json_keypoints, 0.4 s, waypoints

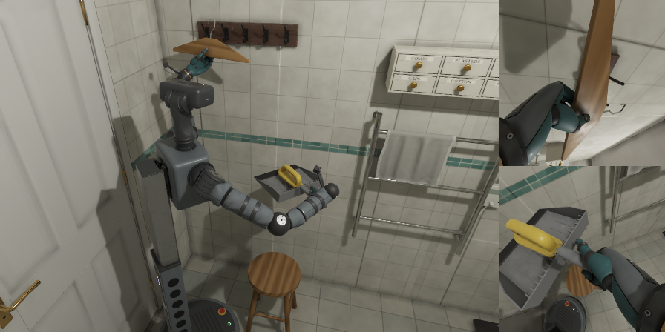R 487 -196 1051, -45 60 -67, 89 25 -37, 0, tips 64 96 80, 22 41 80, 5 38 65, -10 38 59, -24 37 54. L 354 437 1592, 57 -38 73, -69 -70 17, 5, tips 16 -36 124, 20 -57 126, 4 -55 125, -12 -53 121, -27 -51 110. Camera -278 -1067 1939, 42 74 -52, 87 -50 -1
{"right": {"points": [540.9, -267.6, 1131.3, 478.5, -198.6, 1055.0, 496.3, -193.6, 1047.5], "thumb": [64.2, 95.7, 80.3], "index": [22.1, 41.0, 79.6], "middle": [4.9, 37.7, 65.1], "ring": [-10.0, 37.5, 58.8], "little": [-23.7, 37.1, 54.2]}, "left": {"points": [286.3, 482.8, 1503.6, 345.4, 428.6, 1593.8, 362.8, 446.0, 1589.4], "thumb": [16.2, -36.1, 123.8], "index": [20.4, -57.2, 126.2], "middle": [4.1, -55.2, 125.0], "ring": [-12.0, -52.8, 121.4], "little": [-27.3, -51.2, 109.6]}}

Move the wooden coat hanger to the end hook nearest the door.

{"right": {"points": [540.7, -268.1, 1131.6, 478.5, -197.9, 1056.2, 496.4, -192.8, 1048.8], "thumb": [64.0, 95.7, 80.5], "index": [22.1, 39.5, 74.7], "middle": [5.5, 41.0, 60.9], "ring": [-10.8, 36.6, 58.1], "little": [-23.6, 37.0, 54.9]}, "left": {"points": [254.2, 531.6, 1503.6, 315.0, 479.3, 1593.4, 328.9, 493.3, 1590.0], "thumb": [17.3, -75.7, 101.8], "index": [19.3, -28.3, 111.3], "middle": [5.0, -44.1, 119.2], "ring": [-11.6, -47.8, 119.4], "little": [-27.2, -51.2, 109.6]}}
